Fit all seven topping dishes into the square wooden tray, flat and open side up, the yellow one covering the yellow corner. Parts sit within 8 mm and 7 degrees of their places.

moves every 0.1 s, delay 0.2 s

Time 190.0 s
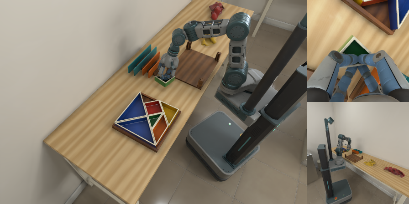C553 R520714457476596486431493572006t500488656i513500656m500513656r487500657e600625449

R479499476500518500500
R478500476500517501500
R478501475501517501500
R478503474501516501500
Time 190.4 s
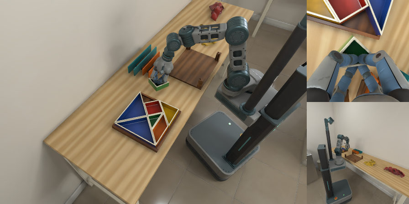C553 R511712447474596492452494587006t500488656i513500656m500513656r487500657e596626443

R480505476500513501500
R486506484500508500500
R493506492500504500500
hold
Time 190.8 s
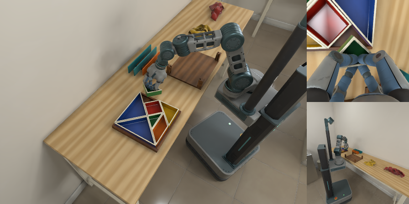C553 R502713436472596499473493596006t500488656i513500656m500513656r487500657e589630437

hold
hold
hold
R500503500501501500500
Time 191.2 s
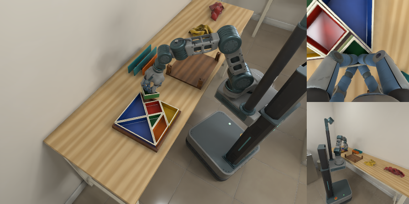C553 R500715434472596500476493597006t500488656i513500656m500513656r487500657e587631435

R500507500502501500500
R500511500
R500512500
R499511499
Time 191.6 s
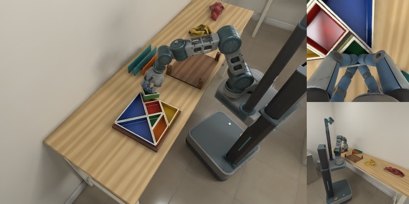C553 R500716434472596501477492597006t500488656i513500656m500513656r487500657e587632435

R498510496
R498509495
R497507495
R498505496500500500500
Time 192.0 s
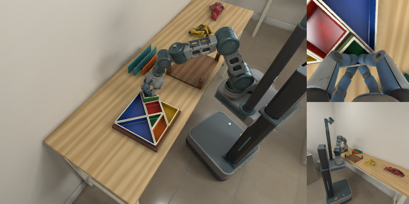C553 R499721433472596502477491597006t500488656i513500656m500513656r487500657e585633434

R499506498
R500507499
R500507500t500520488i471500480m499470479r532500477
R500506500m499470479
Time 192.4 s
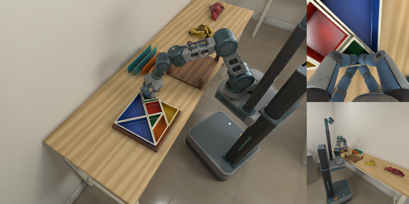C553 R499724432472596502477491597006t500488656i513500656m500513656r487500657e583634433

R500505501m499470479
R500504501m499470479
R500503501m499470479
R500501500m499470479
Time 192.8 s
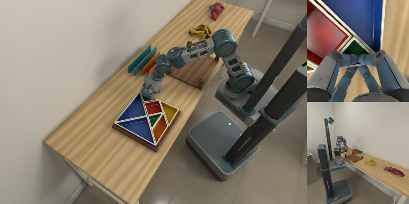C553 R499727432472596502477491597006t500488656i513500656m500513656r487500657e582635433

Rm499470479
Rm499470479
Rm499470479
Rt500515492i477500486m499476485r525500484
Rt500505498i492500496m500492496r509500496
Rt500499500i501500500m500501500r499500500
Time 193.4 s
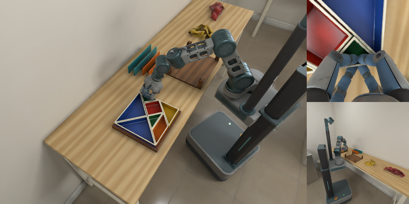C553 R499728432472596502477492597006t500488656i513500656m500513656r487500657e582635433

Rt500497500i503500500m500503500r497500500
Rt500495499i505500499m500505499r495500499
Rt500493500i507500500m500507500r494500500
Rt500493500i507500500m500507500r493500500
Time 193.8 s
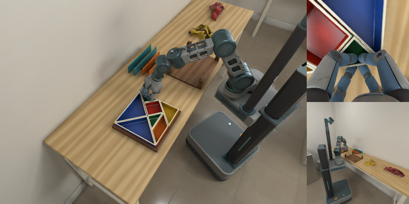C553 R498728432472596502477491597011t500485657i516500657m500515657r484500658e582635433

Rt500496501i504500501m500503501r496500500
R500499500i501500501r499500500
R500495500
R500487500t500499501i499500500
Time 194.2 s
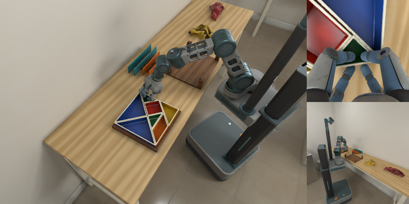C553 R498728432472596502477492597024t500479657i522500657m500522657r478500657e582635433

R501474500
R502463500t500494500i506500500m500506500r494500500e512493498
R504455501t500483500i518500500m500518500r482500500
R508451501499500501500t500476500i529500500m500530500r471500500
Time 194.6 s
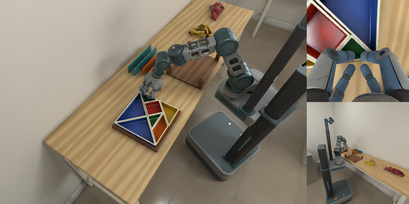C553 R499720432472596502477491597025t500478658i522500658m500521657r478500657e584634434

R514451503498500502500t500465500i536500500m500537500r464500500
R523454505498500503500t500469500i532500500m500533500r468500500
R534463507498500504500t500479499
R543474507497499505500i511500499
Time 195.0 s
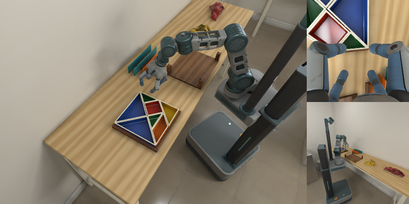C553 R503700433470595500477493597087t500447658i552500658m500553658r448500658e592629434

R548486508496499505500
R551495509497500504500t500499500
R548500508498500503500e552499491
R542501507498500503500e544502489
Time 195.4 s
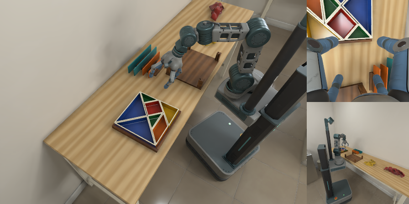C553 R521690436462593496477495597117t500432657i568500658m500568658r433500658e614622435

R530501505e531503493
R519501504499500500500e518503498
R508501502
hold
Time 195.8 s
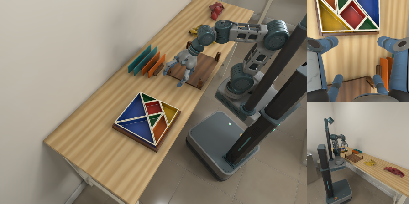C553 R537690438458591494477496597118t500432658i568500657m500568658r432500658e633622432

hold
R500500500
hold
hold
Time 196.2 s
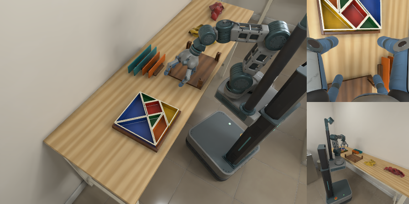C553 R538690439458591493477497597118t500432658i568500657m500568658r432500658e635623432

hold
hold
hold
hold
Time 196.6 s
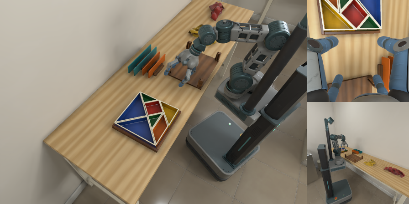C553 R538690438459591493477497597118t500432658i568500657m500568658r432500658e635623432

hold
hold
hold
hold
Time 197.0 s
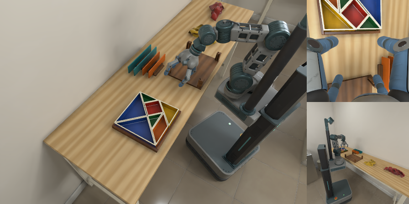C553 R538690438459591493477497597118t500432658i568500657m500568658r432500658e635623432

done
